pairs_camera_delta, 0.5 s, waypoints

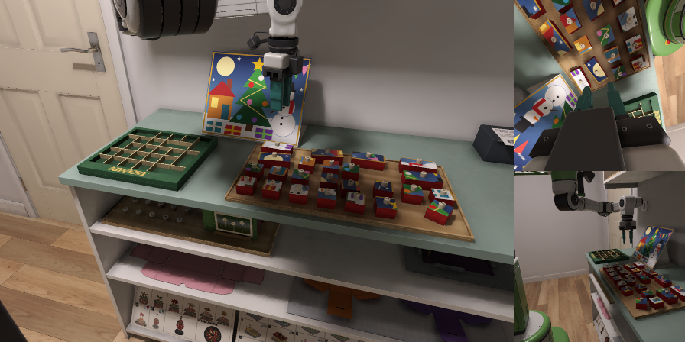R 58 -168 786, 0 85 53, -51 45 -73, 30. Base. Camera 467, 0 -85 -52

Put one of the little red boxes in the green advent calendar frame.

position x=+3 y=+11 z=+26 rotation rx=+0.0 ry=-10.8 rz=-6.7 | base forward=+0 left=+0 turn_left=+0.0
